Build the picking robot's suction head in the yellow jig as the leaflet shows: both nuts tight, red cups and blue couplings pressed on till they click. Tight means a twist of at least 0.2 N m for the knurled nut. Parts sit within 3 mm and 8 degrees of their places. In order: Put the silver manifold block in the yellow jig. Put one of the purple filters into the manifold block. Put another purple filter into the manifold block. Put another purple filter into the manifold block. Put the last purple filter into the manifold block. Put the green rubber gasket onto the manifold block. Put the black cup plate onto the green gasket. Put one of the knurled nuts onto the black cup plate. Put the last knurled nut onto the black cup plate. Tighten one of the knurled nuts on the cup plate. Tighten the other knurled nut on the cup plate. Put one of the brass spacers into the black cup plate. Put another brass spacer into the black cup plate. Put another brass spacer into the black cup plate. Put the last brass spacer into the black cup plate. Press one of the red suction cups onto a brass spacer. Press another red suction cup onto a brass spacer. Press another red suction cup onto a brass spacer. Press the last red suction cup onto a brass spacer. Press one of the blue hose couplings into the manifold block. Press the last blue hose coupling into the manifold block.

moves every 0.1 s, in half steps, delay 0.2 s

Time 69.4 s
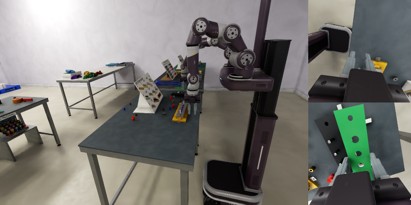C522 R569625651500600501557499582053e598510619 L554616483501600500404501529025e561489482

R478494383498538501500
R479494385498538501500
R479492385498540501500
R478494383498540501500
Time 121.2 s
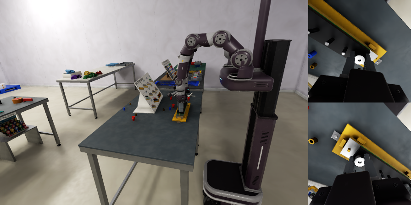C522 R555629571501600500534500406026e581507571 L541630526501600500500500400026e561506514

hold
hold
R502500499500466500510 L501498498500466500510
R502500499500430500508 L501498498500428500508
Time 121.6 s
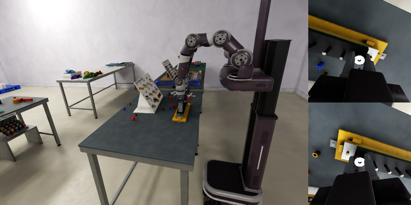C522 R555629571501600500519500402026e581507571 L541630526500600500485500401026e561506514

R502500499500404500500 L502498499500404500500
R500498500500390500500 L500498500500390500500
R502498499500386500500 L500498500500386500500
R502498499500386500500 L502498499500386500500
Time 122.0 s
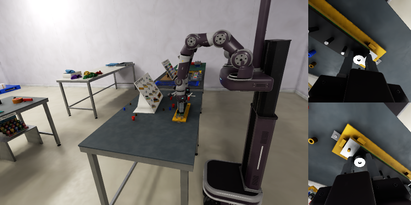C522 R555630571501600500566499425034e581507571 L541630526500600500537500407034e561506514

R502498499500384500500 L504498501500384500500
R502498499498384501500 L502498501500386500500
R502498501500388500500 L502500499500388500500
R502498501500386500500 L502500499500386500500
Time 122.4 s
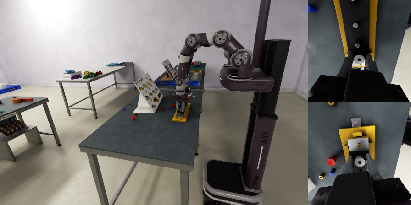C522 R555630571501600501600499500034e581507571 L541630526500600500594500466034e561506514

R502498499500384500500 L502498499500384500500
R502498499500386500500e500502500 L500498500500384500500e492498502
R502498499500386500500 L502498499502386499500
R500498500500386500500 L504500499502388499500
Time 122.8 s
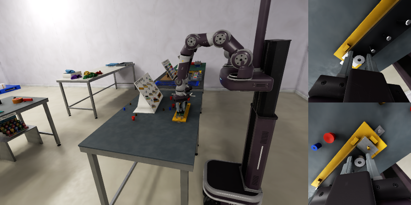C522 R555630571500600500567500575034e581507571 L541630526500600500588500548034e561506515

R502500499500386500500 L502498499500386500500
R502498499500388500500 L500498500500386500500
R502498499500386500500 L502498499500386500500
R502498499500384500500 L502498499500384500500
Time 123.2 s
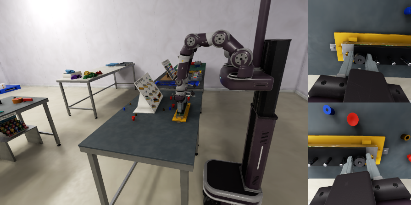C522 R555630571500600500490500599034e581507571 L541630526500600500524500597034e560506515

R502498499501386502500 L502498499500386500500
R502498499501386502500 L502498499500386500500
R502498499502388499500 L502498499500388500500
R502498499502386499500 L502498499501386502500
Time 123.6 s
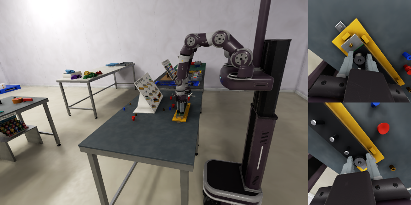C522 R555630571500600500419500559034e581507571 L541630526501600500443501582034e560506515

R502498499500384500500 L502498499501386502500
R502498499500388500500 L502498499500388500500
R502500499500398500500 L502498499500398500500
R502500499500416500500 L502498499500416500500
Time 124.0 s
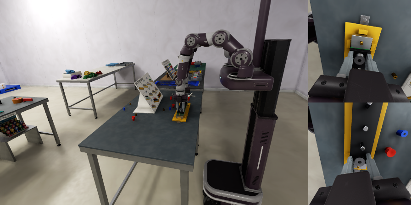C522 R555629571500600500402500478034e581507571 L541630526500600500401500513034e561506515

R502498499500450500500 L502498501500450500500
R502498499501482502466 L502498499500482500466
hold
hold
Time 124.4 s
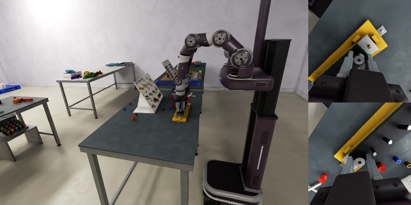C522 R555630571501600500425500434031e581507571 L541630526501600500407501463034e561506515

hold
R502498499500506500500 L502500499501506502500
R502498499500534500500 L502500499501534502500
R502498499498568501500 L502500499500566500500
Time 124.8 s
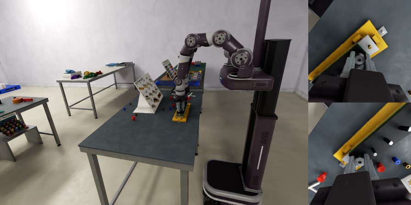C522 R555630571500600500425500434024e581507571 L541630526501600500407500463025e561506515

R502498499498594501500 L502500499500592500500
R502498499500606500500 L502500499500608500500
R502498499500612500500 L502500499500614500500
R502498499500614500500 L502500499498614501500
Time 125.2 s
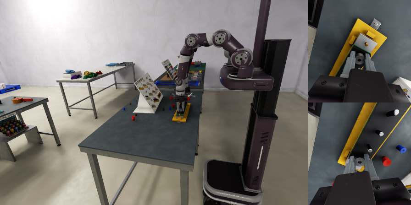C522 R555630571500600500402500481024e581507571 L541630526500600500401500515024e561506515

R502498499500614500500 L502500499498614501500
R502498499500616500500 L502500499500616500500
R502498499500616500500 L502500499500614500500
R502498499500614500500 L502500499500614500500
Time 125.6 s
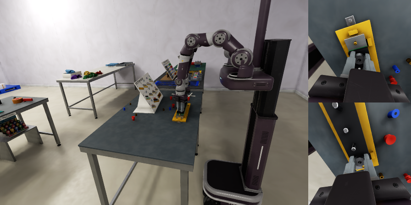C522 R555630571500600500420500560024e581507571 L541630526500600500445500584024e561506515

R502498499500612500500 L502500499500614500500
R502498499500614500500 L502500499498616501500
R502498501500616500500 L504500499498616501500
R502498501500616500500 L504500499498614501500
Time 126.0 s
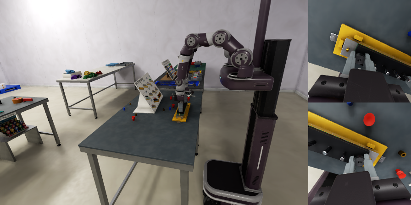C522 R555630571500600500491500600024e581507571 L541630526500600500526500597024e561506515

R502498501500614500500 L504500499500614500500
R502498501500614500500 L501500498500614500500
R502498501500614500500 L501500498501614502500
R502498501500616500500 L501500498501616502500
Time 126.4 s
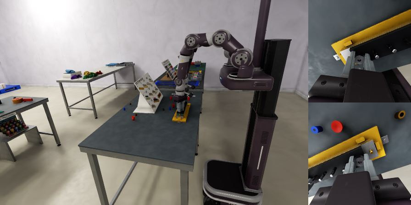C522 R555630571501600500568499573024e581507571 L541630526501600500589499546024e561506515

R502498501500616500500 L501500498499616502500
R502498501500616500500 L501500498499616502500
R502498501500614500500 L501500498499614502500
R502498501500616500500 L501500498501616502500
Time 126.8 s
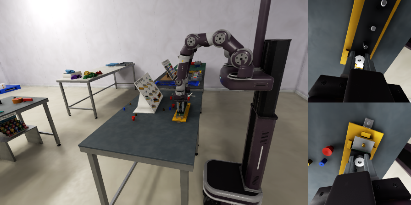C522 R555630571501600500600499497024e581507571 L541630526501600500593499464024e561506515

R502498501500614500500 L501500498501614502500
R502498501500612500500 L501500498501612502500
R502498501500602500500 L501500498501602502500
R502498501500584500500 L501500498501584502500
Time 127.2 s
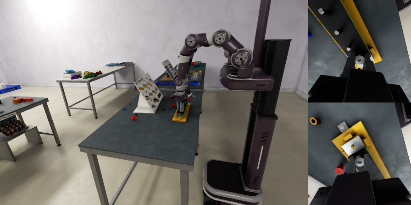C522 R555630571501600500564499423024e581507571 L541630526501600500535500406024e561506515

R502498501500548500500 L502500499500550500500
R502498501500518500500
hold
L502500499500500500500
